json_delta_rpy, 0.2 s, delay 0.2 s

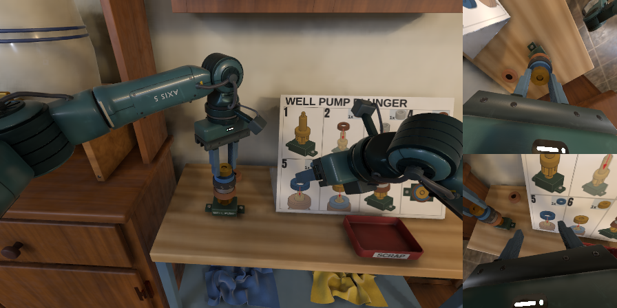R 483 -152 163, 66 25 -71, 35 -94 0, 70. L 527 46 141, 0 0 -100, -64 77 0, 35. Base. Camera 118 5 441, 84 5 -54, 6 -100 0

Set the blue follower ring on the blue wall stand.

{"left": {"rotation": {"roll": 0.0, "pitch": 0.0, "yaw": 23.3}, "grip": 0.00}}
